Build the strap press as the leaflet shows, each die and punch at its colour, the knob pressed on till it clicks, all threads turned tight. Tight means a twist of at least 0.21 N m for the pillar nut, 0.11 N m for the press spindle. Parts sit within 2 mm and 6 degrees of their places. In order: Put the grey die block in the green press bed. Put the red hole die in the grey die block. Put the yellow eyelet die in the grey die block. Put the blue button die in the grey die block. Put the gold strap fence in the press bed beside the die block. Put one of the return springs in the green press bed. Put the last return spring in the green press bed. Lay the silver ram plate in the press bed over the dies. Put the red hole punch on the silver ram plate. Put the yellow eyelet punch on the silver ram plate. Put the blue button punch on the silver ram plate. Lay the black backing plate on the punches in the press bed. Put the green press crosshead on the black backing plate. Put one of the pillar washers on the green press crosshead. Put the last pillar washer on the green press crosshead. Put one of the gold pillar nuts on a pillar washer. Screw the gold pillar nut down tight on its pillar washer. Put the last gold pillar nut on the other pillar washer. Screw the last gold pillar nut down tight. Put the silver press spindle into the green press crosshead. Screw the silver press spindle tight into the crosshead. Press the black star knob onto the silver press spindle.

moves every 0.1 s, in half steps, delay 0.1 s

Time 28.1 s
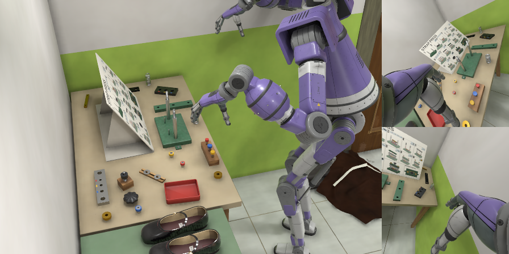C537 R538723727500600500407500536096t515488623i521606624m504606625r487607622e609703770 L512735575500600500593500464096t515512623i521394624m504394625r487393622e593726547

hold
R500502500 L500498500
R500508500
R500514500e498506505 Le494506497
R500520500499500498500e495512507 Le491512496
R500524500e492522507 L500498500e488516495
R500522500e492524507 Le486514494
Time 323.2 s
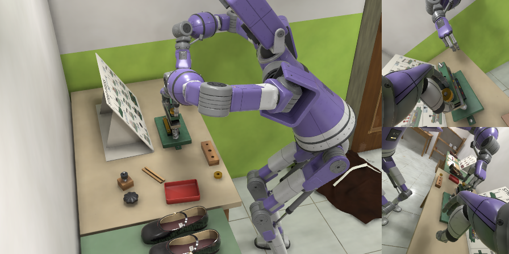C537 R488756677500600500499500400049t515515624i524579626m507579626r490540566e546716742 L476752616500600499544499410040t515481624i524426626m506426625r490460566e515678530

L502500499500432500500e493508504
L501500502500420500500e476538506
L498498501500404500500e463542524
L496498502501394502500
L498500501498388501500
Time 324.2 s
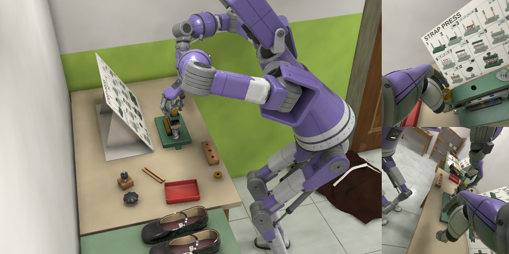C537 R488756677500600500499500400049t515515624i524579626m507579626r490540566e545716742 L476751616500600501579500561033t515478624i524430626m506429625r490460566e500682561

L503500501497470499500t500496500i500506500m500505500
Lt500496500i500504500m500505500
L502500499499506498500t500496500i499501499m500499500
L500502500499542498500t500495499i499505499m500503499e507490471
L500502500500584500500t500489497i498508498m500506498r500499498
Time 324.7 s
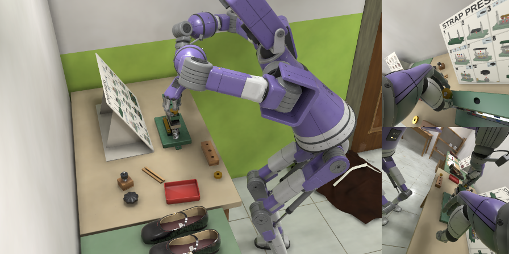C537 R488756677500600500499500400049t515515624i524579626m507579626r490540566e546716742 L476751616500600500567500574026t516474625i524434626m506432626r490460566e500682562

L502500499500608500500t501484495i499511497m500510496r500500497
L504500498502614499500t500484495m500508497e532504399
L501500497502616499500t499484495i499510497m500509497r500500497
L501498497500612500500r500500497e542522396
L501498497501608502500
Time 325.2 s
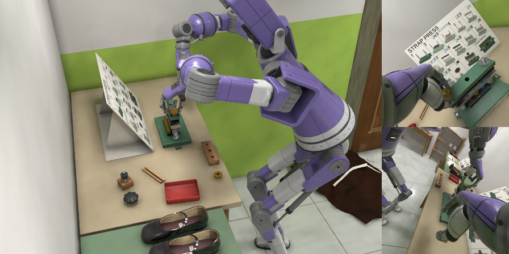C537 R488756677500600500499500400049t515515624i524579626m507579626r490540566e546716742 L476752616501600500599499485022t517472624i525437625m507434625r490460562e508684537

L501500497503600501500r500499497e538510436
L499500498502592499500
L499498498500582500500
L497498499503578501500t498484495r500499498
L496498500503578501500e492556486
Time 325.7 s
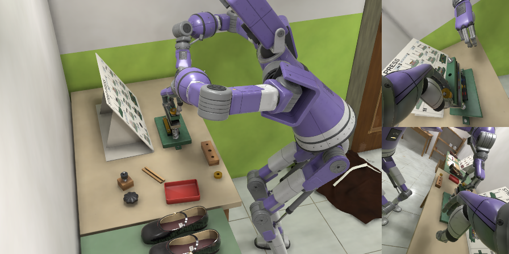C537 R488756677500600500499500400049t515515624i524579626m507579626r490540566e546716742 L477752616500600499554499416022t517472624i525437625m507434625r490459558e513688526

L496498500503584501500e478592496
L496498500502590499500i498508498r500499498e471598513
L496498500502598499500
L496498500500608500500
L496498500500612500500
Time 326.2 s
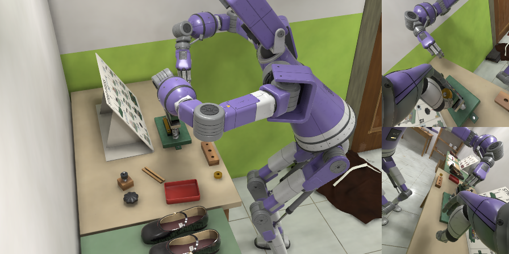C537 R488755677500600500499500400049t515515624i524579626m507579626r490540566e546716742 L477752616500600499476499403022t517473624i524437626m507434625r490457555e505707533

L496500502502616499500
L497500504502614499500e459496601
L497498504500614500500
L498498505501616502500e476474599
L498500505500610500500e486452592
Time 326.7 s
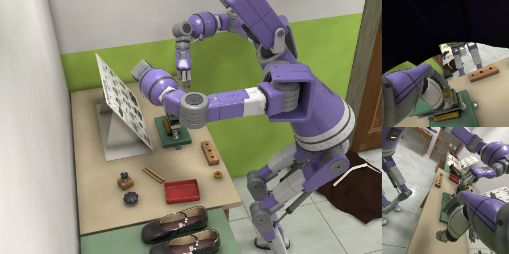C537 R488755677500600500499500400049t515515624i524579626m507579626r490540566e546716742 L476752615500600500404500472022t517473624i524437626m507434625r490457555e496707558

L498498505500574500500
hold
L500498504500506500500
hold
Lt497486497i499507498m499506498
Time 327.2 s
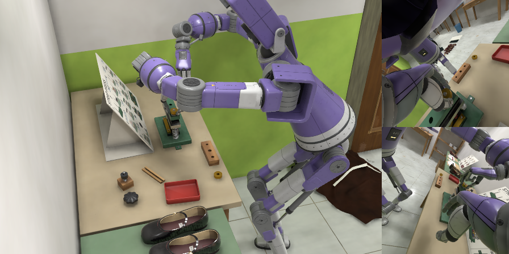C537 R488756677500600500499500400049t515515624i524579626m507579626r490540566e546715742 L476752615500600500401500515022t517472624i524437626m507434625r490457555e495702566

Lt499495499i500503499m500502499
Lt500501500i500499500m500499500
Lt500501500
Lt499502500i499498500m500498500
Lt499502500i499498500m500498500
Lt499505500i499494500m500495500r500501501
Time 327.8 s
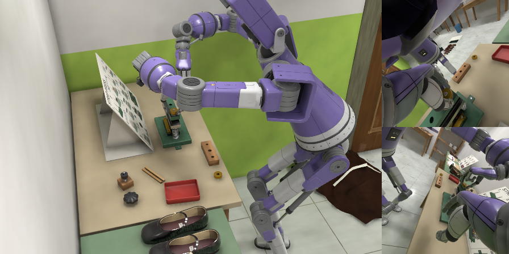C537 R488756677500600500499500400049t515515624i524579626m507579626r490540566e546715742 L476752616500600500401500515027t517475624i524434626m507432625r490457555e495702566

Lt499507500i500490499m500495500r500501505
Lt499505500i500492499m500496500r500501505
Lt499501500i500497500r500501505
Lr500501505
Lt499499500r500501505
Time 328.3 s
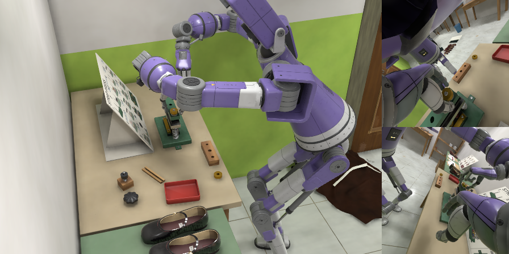C537 R488756677500600500499500400049t515515624i524579626m507579626r490540566e546715742 L476752616500600500401500515040t516481624i524425626m507427626r490459561e495702566

L500500500500496500500i500501500r500501504
L500502500500458500500e504494470
L500502500500414500500
L499500498500392500500e518498411
L499498498500386500500
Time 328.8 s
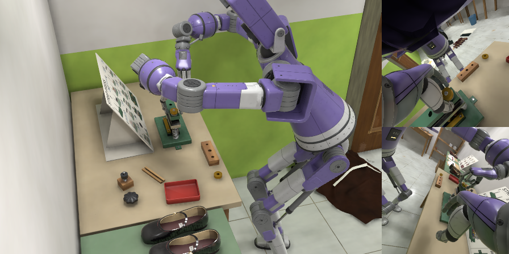C537 R488756677500600500499500400049t515515624i524579626m507579626r490540566e546716742 L476752616500600500403500475039t515480624i524426626m507426626r490460566e497701555

L499498498500386500500e537492396
L500498500503386501500
Re500502500 L502498499503384501500e550472407
L501498497502388499500
L500498500503398501500e545448449
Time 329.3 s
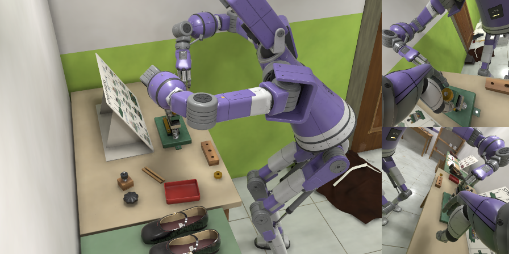C537 R488756677500600500499500400049t515515624i524579626m507579626r490540566e546716742 L476752616500600498474498403039t515480624i524426626m507426626r490460566e508696531

L501500502503414501500e537430476
L500498500503420501500
L502498499503426501500
L502500499500432500500e516444517
L503500501499436498500e503480510
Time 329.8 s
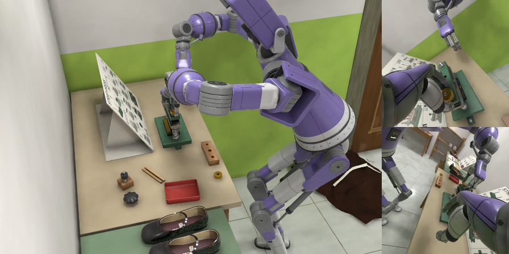C537 R488756677500600500499500400049t515515624i524579626m507579626r490540566e546716742 L476752616500600500547500412039t515480624i524426626m507426626r490460566e515678530

L501500502500428500500e487520505
L498500501501414502500e472542511
L497500499501402502500e462534534
L498498501500394500500
L499498503500388500500
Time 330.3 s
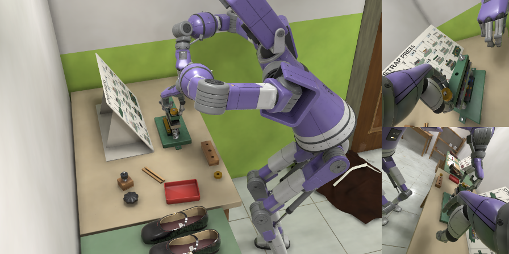C537 R488755677500600500499500400049t515515624i524579626m507579626r490540566e546716742 L476752616501600500595499469039t515480624i524426626m507426626r490460566e508683537

L499500503498386501500e459484609
L500502500498384501500t500496500i500505500m500504500
L500500500497386499500t500495500i500506500m500506500e474496603
L502502499499398498500t500495500i500506500
L503500501497440499500t500496500i500506500m500506500
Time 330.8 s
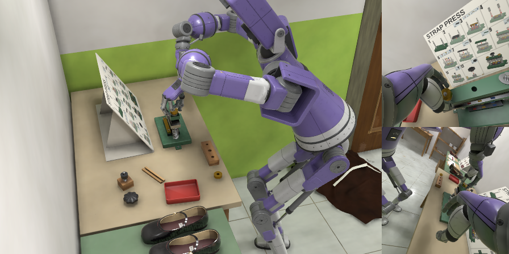C537 R488756677500600500499500400049t515515624i524579626m507579626r490540566e545716742 L476752616500600501576500565031t515476624i524431626m507431626r490460566e500682562

Lt500496500i500506500m500506500
Lt500496500i500502499m499501499
L502502499499514498500t500498499i499503499m499503498
L501502502501556497500t500491497i499506498m499506497r500500499
L500500500502594499500t501486496i499510498m500509497r500500497e518492424
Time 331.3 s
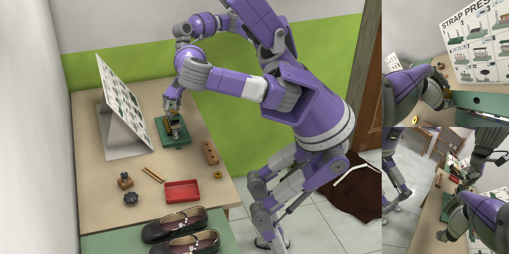C537 R488756677500600500499500400049t515515624i524579626m507579626r490540566e546716742 L476752616500600500570500571026t516474624i524434626m506432625r490460566e500682561

L502500499501610502500t500484495i499510497m500510497
L502498499500614500500t500484496i499508498r500500497e533504393
L502498499500614500500r500500497
L502498499500612500500t499484496e543518399
L501498497503604501500m500508497r500500497
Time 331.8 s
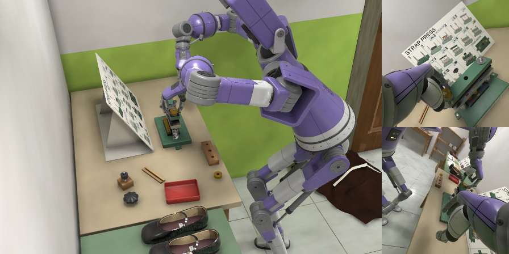C537 R488755677500600500499500400049t515515624i524579626m507579626r490540566e546716742 L476752616501600499599499489022t516472624i524436625m506434625r490460562e506684540

L499500498502598499500e535508443
L499500498502590499500r500499497
L499498498503580501500
L497498499503576501500
L496498502503580501500r500499499e486566494
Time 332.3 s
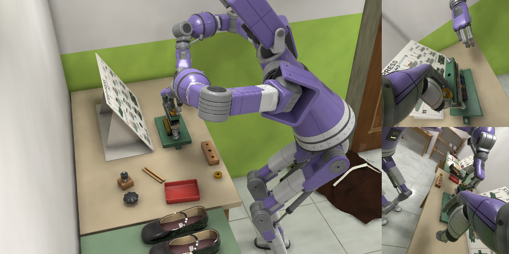C537 R488756677500600500499500400049t515515624i524579626m507579626r490540566e546716742 L477752616500600499550499413022t516472624i524436625m506434625r490459557e513689526

Re500502500 L496498502502584499500e475594504
L496498500502590499500e468596522
L497500499500600500500t498484495r500499499
L498500501500608500500
L496498502502616499500e452518587
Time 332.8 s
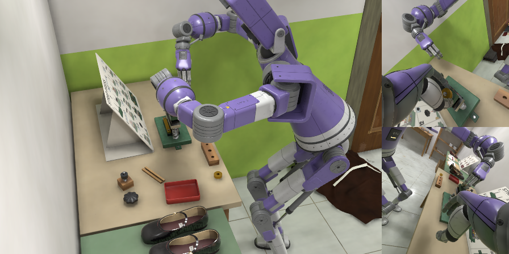C537 R488755677500600500499500400049t515515624i524579626m507579626r490540566e546716742 L477752616499600499470499405022t517472624i524436625m506434625r490458556e504708534

L496498502502616499500
L497500504500616500500e459490606
L498500505498614501500
L500498504498614501500e477470601
L500498504499602498500e487454586
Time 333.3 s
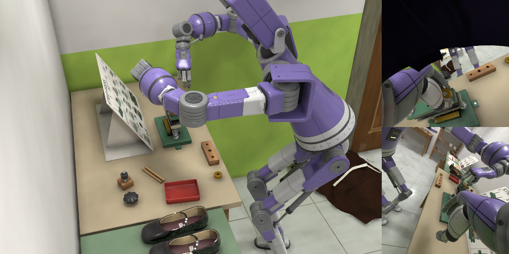C537 R488755677500600500499500400049t515515624i524579626m507579626r490540566e545716742 L476752615499600500402500479022t517472624i524436625m506434625r490457556e495706560

L500498504499558498500
Lt496484495
hold
hold
Lt498490497i499505498m500505498
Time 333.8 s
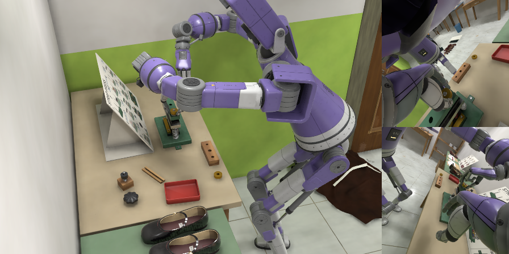C537 R488756677500600500499500400049t515515624i524579626m507579626r490540566e545716742 L476752615500600500401500515022t516472624i524436625m506434625r490457556e495702566

Lt500498500i500501500m500501500
Lt500501500i500499500m500499500
Lt500501500i500499500m500499500
Lt500502500i500498500m500498500
Lt500502500i500498500m500498500
Lt499506500i500491500m500494500r500501502
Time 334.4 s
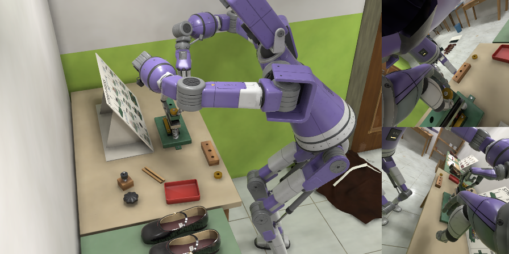C537 R488756677500600500499500400049t515515624i524579626m507579626r490540566e546716742 L476752616500600500401500515029t517476624i525433626m507431626r490457556e495702566

Lt499506500i499491500r500501505
Lt499503500i499494500r500501505
Lt499501500i499499500r500501506
Lr500501505
Lr500501504
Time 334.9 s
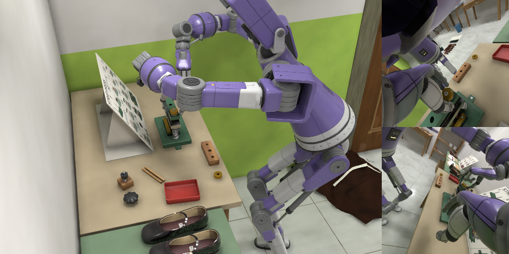C537 R488756677500600500499500400049t515515624i524579626m507579626r490540566e546716742 L476752616500600500401500515040t515480624i524425626m507426626r490459562e495702566

L500500500500486500500
L500500500500446500500e506496460
L499502498500408500500r500500501
L499500498500388500500e521500404
Re497494499 L499498498500386500500
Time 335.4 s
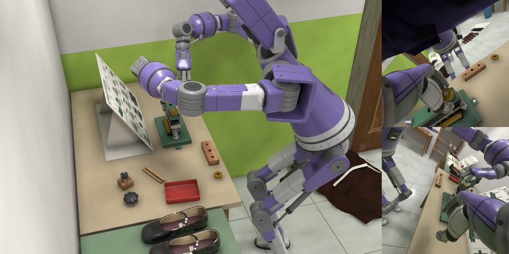C537 R488756677500600500499500400049t515515624i524579626m507579626r490540566e546716742 L476752616500600500405500469040t515481624i524426626m507426626r490460566e496702558

L500498500500386500500
L500498500503388501500e545480403
L502500499503386501500
L502498499503388501500e551458430
L500498500503404501500e542440459
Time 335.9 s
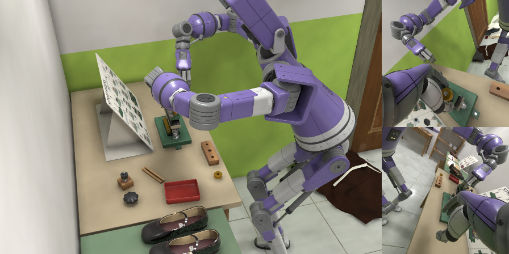C537 R488756677500600500499500400049t515515624i524579626m507579626r490540566e546715742 L476752616500600498480498402040t515480624i524426626m507426625r490460566e506697533

L500498500503418501500e534426484
L501498502503424501500
L503500501502428499500
L503500501502434499500e511458512
L502500499500436500500e498496505
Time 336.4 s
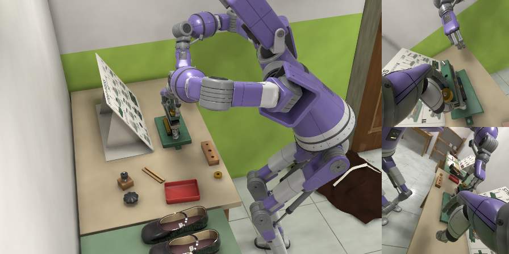C537 R488755677500600500499500400049t515515624i524579626m507579626r490540566e546715742 L477752616500600500555499417040t515480624i524426626m507426625r490460566e515678530

L500500500500424500500e483530502
L498498501500410500500e467548515
L496498502501398502500
L498500501500390500500
L498500501498386501500
